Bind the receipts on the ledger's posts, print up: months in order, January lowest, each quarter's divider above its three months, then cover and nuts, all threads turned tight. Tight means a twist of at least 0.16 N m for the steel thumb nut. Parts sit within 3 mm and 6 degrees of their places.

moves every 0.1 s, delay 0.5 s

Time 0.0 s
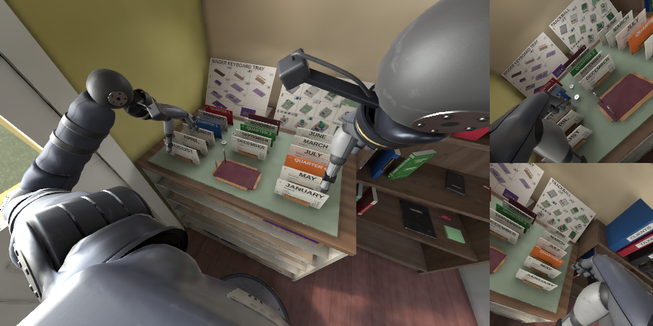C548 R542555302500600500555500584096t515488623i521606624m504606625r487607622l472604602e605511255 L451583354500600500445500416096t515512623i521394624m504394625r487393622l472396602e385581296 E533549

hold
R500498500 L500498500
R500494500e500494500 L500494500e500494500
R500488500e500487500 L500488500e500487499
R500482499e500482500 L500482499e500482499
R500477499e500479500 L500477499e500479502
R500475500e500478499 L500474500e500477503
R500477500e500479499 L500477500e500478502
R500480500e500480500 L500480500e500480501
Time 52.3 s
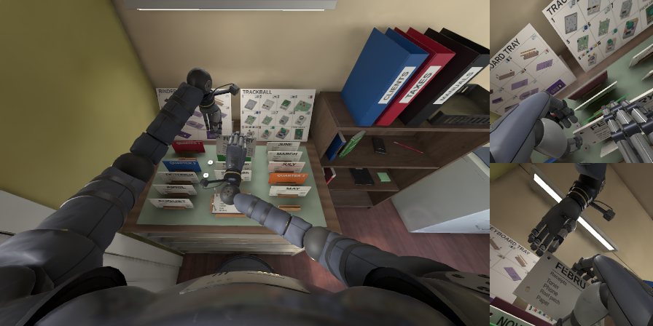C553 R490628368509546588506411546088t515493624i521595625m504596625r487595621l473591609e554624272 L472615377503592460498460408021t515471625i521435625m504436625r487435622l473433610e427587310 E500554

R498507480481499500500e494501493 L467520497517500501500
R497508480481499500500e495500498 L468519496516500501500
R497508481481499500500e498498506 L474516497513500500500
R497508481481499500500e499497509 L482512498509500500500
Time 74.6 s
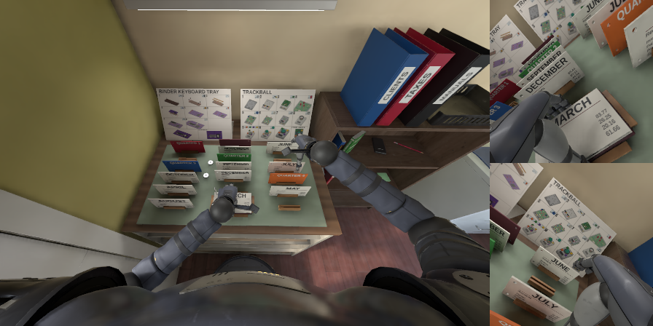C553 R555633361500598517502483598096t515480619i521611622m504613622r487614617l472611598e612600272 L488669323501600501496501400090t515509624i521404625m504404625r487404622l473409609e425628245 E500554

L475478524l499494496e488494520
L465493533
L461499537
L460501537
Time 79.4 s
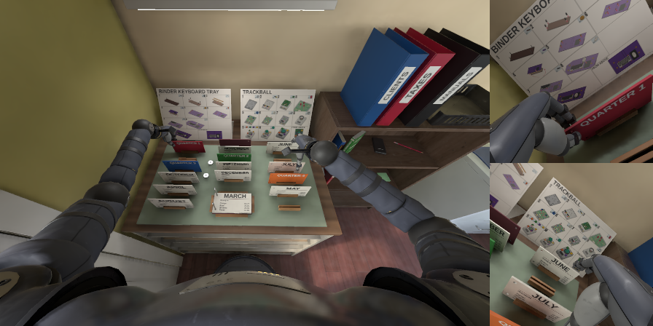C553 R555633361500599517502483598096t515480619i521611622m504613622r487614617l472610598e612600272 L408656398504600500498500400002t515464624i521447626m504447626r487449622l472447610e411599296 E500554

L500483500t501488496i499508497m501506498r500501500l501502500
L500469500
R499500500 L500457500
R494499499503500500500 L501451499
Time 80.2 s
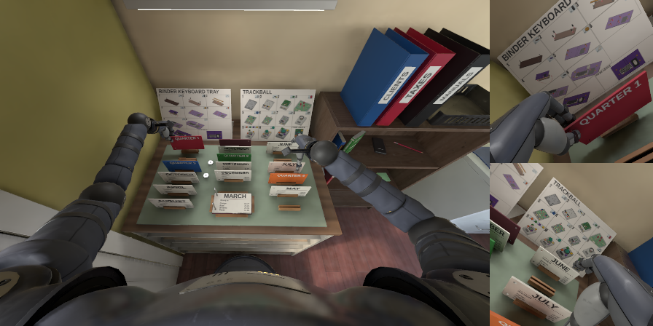C553 R555633361500599517502483598096t515480619i521611622m504613622r487614617l472610598e612600272 L408645399503600500498500400000t515462624i521447625m504448626r487453621l473451610e409598295 E500554

R459494495518500500500 L548494484491501500500
R458494495518500500500 L549496484490501500500e515500508
R458493495518500500500 L549496483490500500500
R458494495518500499500 L548496484490500500500
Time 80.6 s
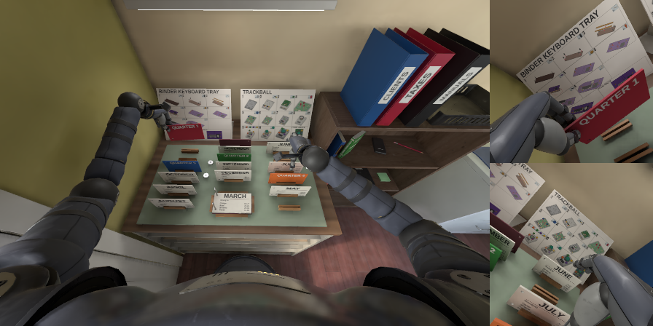C553 R546631361501596529502471596096t515480619i521611622m504613622r487614617l472610598e608603272 L415627396503600496499496400000t515462624i521447625m505448626r487453621l473451610e406595296 E500554

R458495495518500499500e468516497 L548496484490500500500
R459495496518499500500 L548496484490500500500
R459494497518499500500 L548496484490500500500
R458495496518500500500e465509502 L547496484491500500500
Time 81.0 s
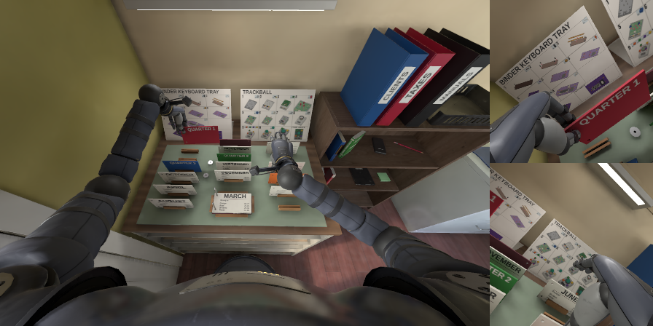C553 R528628360501585553502447585096t515480619i521611622m504613622r487614618l472609599e596613270 L436624388503598482498482402000t515462624i521447625m505448626r487453621l473451610e412595299 E500554

R458496498517500500500e466505507 L543496485492500500500e518491511
R464500508515500500500 L532497489493500499500e507487510
R471505518512500500500 L519499494495500499500e502489508
R483508520507500500500 L509500498e501495504
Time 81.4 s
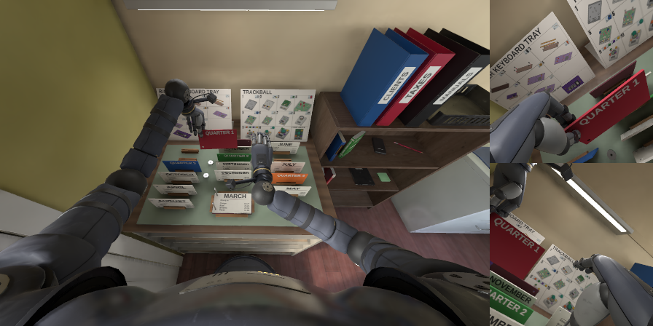C553 R510625359501567574501426567096t515480619i521611622m504613622r487614618l472609599e582621268 L457622380503595467498467405000t515462624i521447625m505448626r487453621l473451610e422595304 E500554

R495508517
R501504509
R502500502500500500500
hold
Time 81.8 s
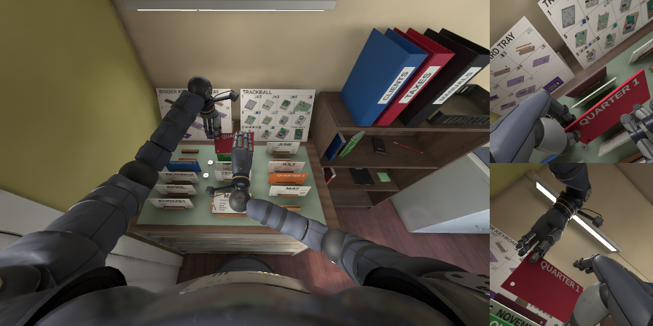C553 R493624361502548588501412547096t515480619i521611622m504613622r487614618l472609599e567623271 L473621374503590457498457410000t515462624i521447625m505448626r487453621l473452610e430592308 E500554

hold
L499500500
Lm500506496
R501500503499498500500t500510505i500487504m500491504r500492504l500490506
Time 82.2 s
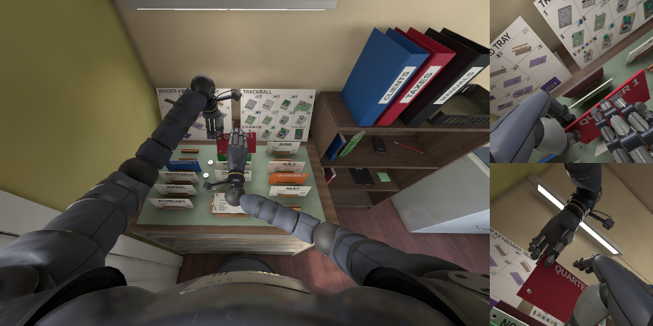C553 R490626367502544590501410544096t515480619i521611622m504613622r487614618l472609599e561622275 L475620374503590456498456410000t515462624i521447625m505448626r487453621l473452610e430590309 E500554

R503501508496494501500t500513505i500483503m500487503r500488504l500487508
R503501510495493502500t500513504m500488503r500489503
R502500508496494502500t500510502i500493499m500489501r500490501
R502500506497496501500t500495498i500503499m500494500l500498501
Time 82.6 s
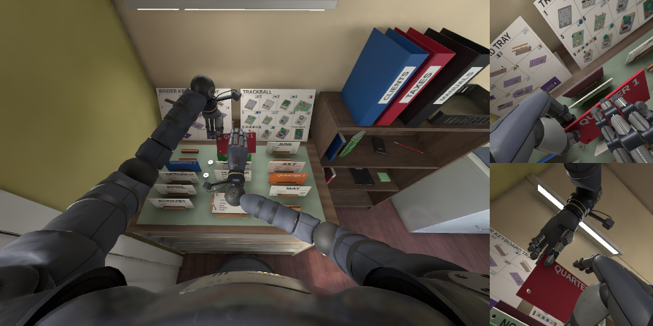C553 R490626367502544590501410544096t515480619i521611622m504613622r487614618l472609599e561622275 L475620374503590456498456410000t515462624i521447625m505448626r487453621l473452610e430590309 E500554

Rt501492497m500495500r500495500
Rt501495499i500497501m500501500r500492500l500496502 Lt500488496m500504498
R500500500t500499500i500495501m500501500r500496500l500499500
hold
